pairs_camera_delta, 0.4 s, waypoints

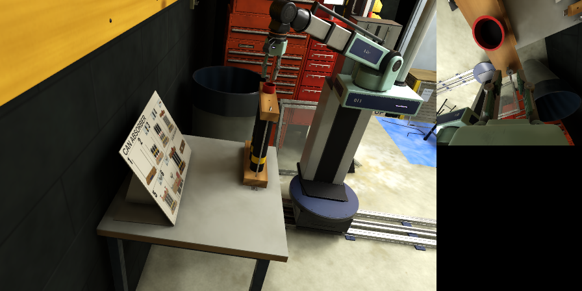R 197 -273 1147, -11 83 55, -89 -32 32, 30. Camera 731, 9 -83 -54

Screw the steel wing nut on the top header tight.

position x=-1 y=+6 z=+4 rotation rx=-0.2 ry=+1.2 rz=-0.2 grip=-30
